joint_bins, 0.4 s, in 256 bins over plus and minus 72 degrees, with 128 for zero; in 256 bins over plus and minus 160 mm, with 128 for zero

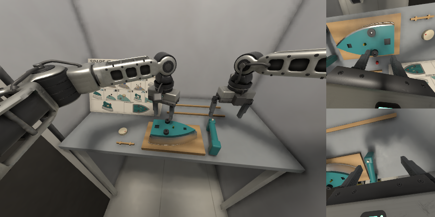R joints 115 39 -121 88 -69 77 39, 499 -226 113, 0 0 -100, 3 -100 0, 110. L joints 93 16 -87 82 93 -95 -135, 474 38 111, -3 1 -100, 35 94 0, 58. Torso joints 332. Base. Camera 126 7 418, 79 7 -61, 9 -100 0

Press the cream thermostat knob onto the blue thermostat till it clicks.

128 128 128 128 128 128 128 254 126 149 127 136 133 121 118 135 127 128 128 128
